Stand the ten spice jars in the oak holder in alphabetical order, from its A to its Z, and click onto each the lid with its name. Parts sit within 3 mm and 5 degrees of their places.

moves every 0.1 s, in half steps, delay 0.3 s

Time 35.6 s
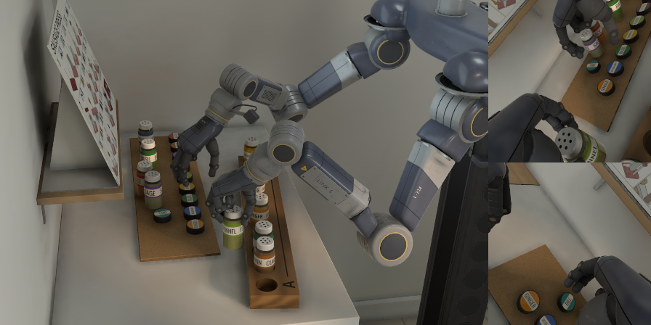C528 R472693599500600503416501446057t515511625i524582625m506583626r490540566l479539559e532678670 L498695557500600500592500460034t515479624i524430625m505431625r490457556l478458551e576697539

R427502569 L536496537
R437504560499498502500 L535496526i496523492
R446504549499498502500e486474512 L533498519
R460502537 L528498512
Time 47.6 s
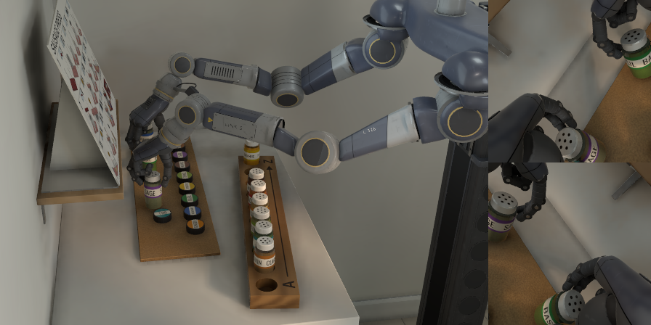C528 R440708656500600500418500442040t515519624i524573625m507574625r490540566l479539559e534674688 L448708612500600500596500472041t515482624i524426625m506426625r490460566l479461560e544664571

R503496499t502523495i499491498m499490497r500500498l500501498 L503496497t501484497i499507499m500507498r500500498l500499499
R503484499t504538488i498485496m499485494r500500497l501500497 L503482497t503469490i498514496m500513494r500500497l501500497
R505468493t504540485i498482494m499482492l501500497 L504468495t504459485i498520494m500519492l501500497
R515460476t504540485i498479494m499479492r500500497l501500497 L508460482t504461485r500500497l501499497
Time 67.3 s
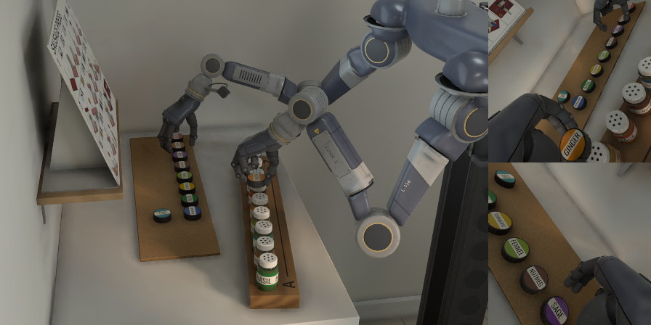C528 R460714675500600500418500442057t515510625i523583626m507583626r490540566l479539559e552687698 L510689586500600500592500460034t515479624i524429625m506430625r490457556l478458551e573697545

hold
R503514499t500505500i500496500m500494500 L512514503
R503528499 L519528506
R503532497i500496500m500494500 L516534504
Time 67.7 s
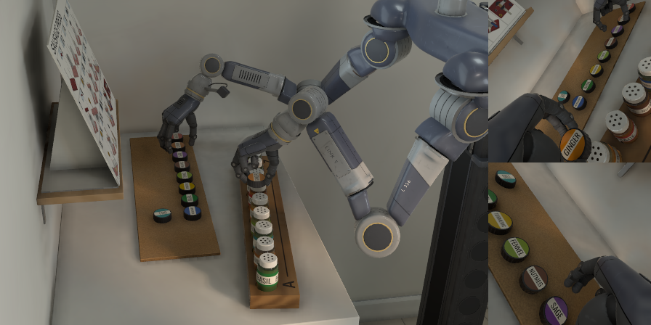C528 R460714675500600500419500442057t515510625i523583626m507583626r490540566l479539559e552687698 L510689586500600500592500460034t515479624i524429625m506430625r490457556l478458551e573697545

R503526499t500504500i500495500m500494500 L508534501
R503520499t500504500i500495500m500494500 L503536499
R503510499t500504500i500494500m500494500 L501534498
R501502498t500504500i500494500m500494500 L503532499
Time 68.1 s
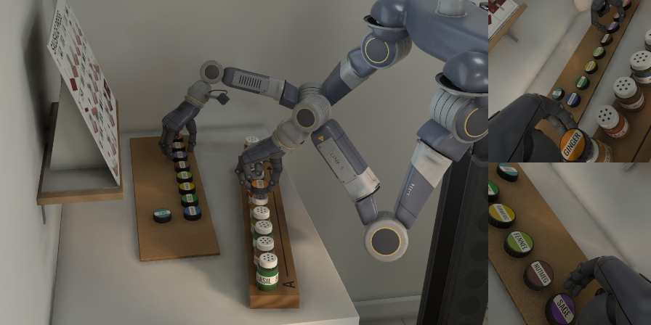C528 R460720675500600500419500442046t515516625i523578626m507575626r490540566l479539559e553689697 L513696587500600500592500460034t515479624i524429625m506430625r490457556l478458551e580701546

Rt500499500i500494500m500499500 L503528497
Ri500494499m500500499 L503526497
Rt500509499m499494498 L503530499
Rt502526494i499490497m499487496r500500498l500500498 L503530499
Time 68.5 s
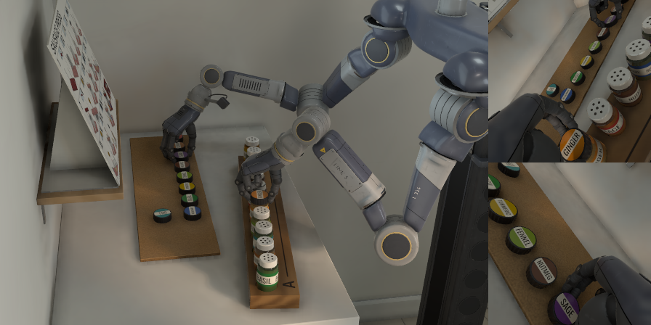C528 R460722675500600500419500442039t515517625i524571626m507571626r490540566l479539559e554690696 L513701587499600501592501460034t515479624i524429625m506430625r490457556l478458551e585704547

Rt502528493i499490497m499487496r500500497 L503526497
Rt503530492i498488497m500487495l501500497
Rt503530491i498486496m500485494r500500497
Rr500500497l501501498
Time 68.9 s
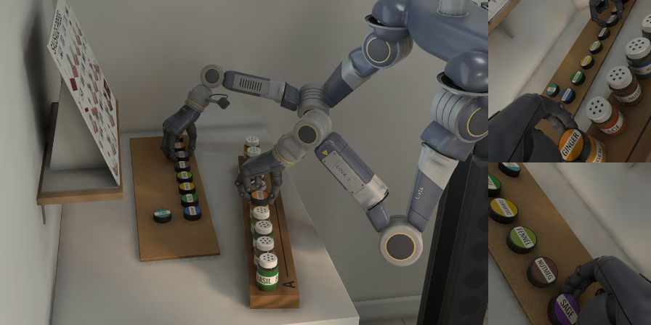C528 R460722675500600500419500442035t515519624i524570625m506569625r490540564l479539558e553690696 L512702587498600501592502460034t515480624i524430625m506431624r490457556l478458551e586704548

Rr500500497l500500498
Rt502529492r500500497l500500498
R499498497
Rr500501497l500501498
hold
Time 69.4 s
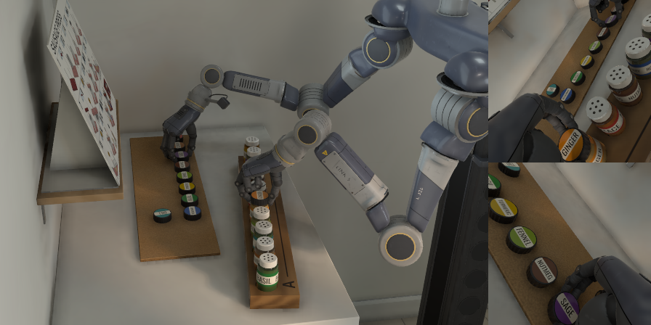C528 R460722675500600500419500442035t516519624i524570625m506569625r490540561l479540555e553690696 L512702587498600501592502460034t515480624i524430625m506431624r490457556l478458551e586704548

hold
R501484498r500501499l500501498e498492510 L503510497t502479495i499510498m500510497
R503466497 L503496497t500501500i500501500m500501500
R515458491 L503494497t500502500i500499500m500499500
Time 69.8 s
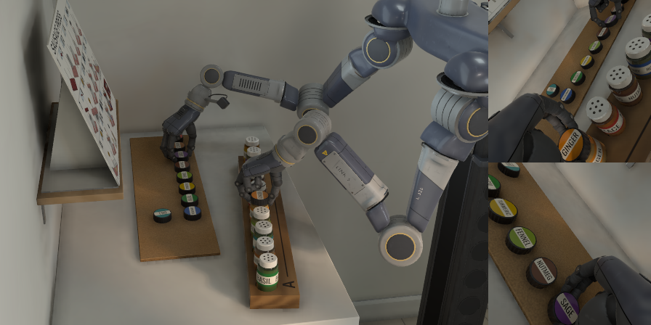C528 R460722675500600500419500442035t516519624i524570625m506569625r490541558l479540553e553689696 L512702587498600501592502460034t515480624i524430625m506431624r490457556l478458551e586704548

R529456484500502500500r499501499l500501500 L505490498t500502500i500497500m500497500
R545454476 L507478499t500502500i500496500m500496500
R556454472500502500500t502531491i498485496m499484494r499501499 L502468501t500506499i499492500m500492500r500501502l500501501
R564456467500504500500t502535488i498483495m499482492r500501499 L486464503t500508499i499490500m500490500r500500504l501503503
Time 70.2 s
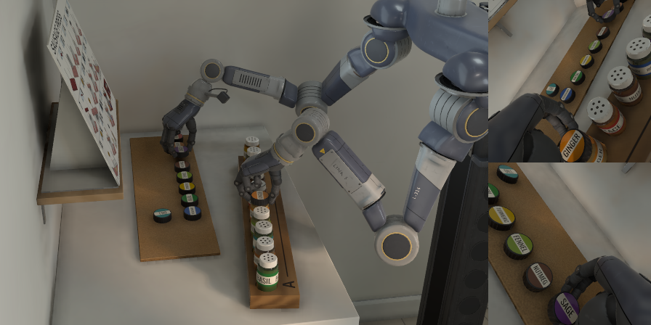C528 R461715674500600500419500442035t516519624i524570625m506569625r490541557l478541551e554689698 L512702587500600500592500460039t515483624i525429625m506430624r490457556l478458551e584703547

R568458462500506500500t503539486i498481494m499480491 L468468508t500505500i499493500r500501504l501502505
R573460457501506498500t503540485i497480494m500479491 L449480513m500496501r500502506
R576460459501506498500 L433496519t500499501r500502505l500500502
R576462459500506500500 L424514524500498500500i500499500r500501504l500500503
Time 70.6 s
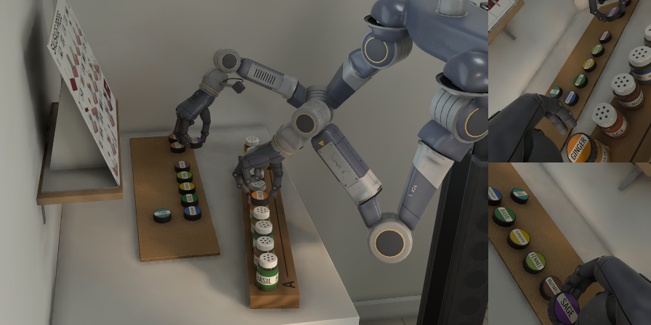C528 R474705667499600500417499444035t515520624i524570625m506569625r490543556l478542551e560693697 L510695588500600500592500460055t515489624i524419625m506420625r490458559l479460553e576699546

R576464459498506499500e516510494 L420530529
R574466460499506497500 L420546529r500500502l500500503
R568470464501506498500 L423556528501498503500
R560476467501504498500 L431558525
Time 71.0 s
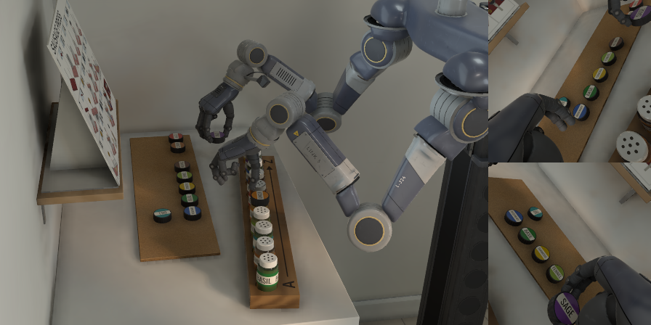C528 R489697658499600500414499448035t515520624i524569625m507569625r490543556l478542551e565697695 L495696593501600500592499461057t515489624i524418625m506418626r490460565l479461557e566693548

R549480471 L440556522
R538484477500502500500 L455546518499498502500
R526490485 L471534512
R514496493 L487518505
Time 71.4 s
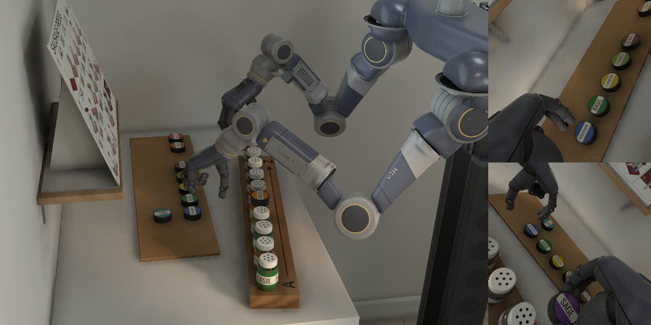C528 R503691651500600500412500452035t515520624i524570625m507569625r490543556l478542551e565698693 L479708599501600500592499462057t515489625i524417625m506418626r490460566l478461559e561690552

hold
R503498499
R503498499
L503500499
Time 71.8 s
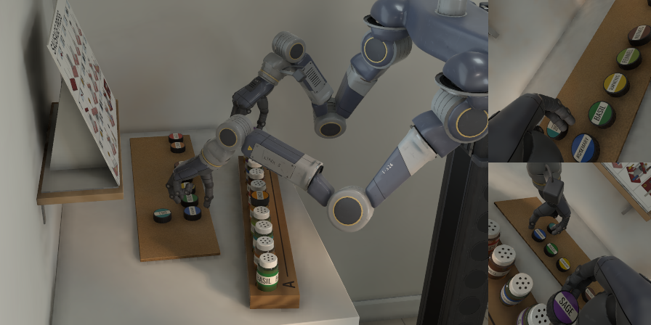C528 R507689648499600500412500453034t514520624i523570625m507568625r490543556l478542551e565699692 L473714601501600500593499462057t515489625i524417625m506418626r490460566l478461559e560689554

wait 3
Rt505540485m498480491
hold
hold
R515514496 L503514499t500495500i500505501m500505500
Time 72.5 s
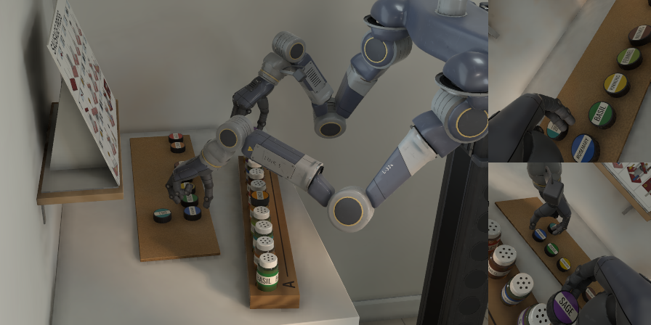C528 R507689648500600500412500453034t514520624i523570625m507568625r490543556l478542551e565698692 L473714601500600500593500463057t515489625i524417625m506418626r490460566l478461559e560689554

R525528493 L503528499
R518534493 L505532498i500505500m500505500
R508534497 L503526497t500496500i500505500m500506500
R503534499 L501518498t500496500i500506500m500505500
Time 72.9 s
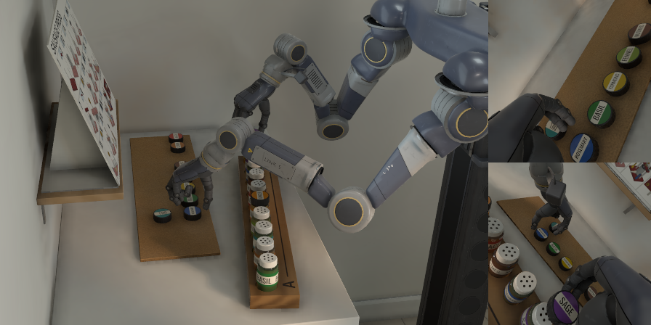C528 R510692647500600500412500453034t514520624i523570625m506568625r490543556l478542551e570701690 L473717601500600500593500463050t515486625i524421626m506421626r490460566l478461559e561690554

R503534499 L502512501t500496500i500506500m500505500
R502532501 Lt500496500i500506500m500506500
R502534501501500498500t505541485m499482493 Lt499500500i500501500m500506500
R502538501 Lt500491499i500505499m500503499
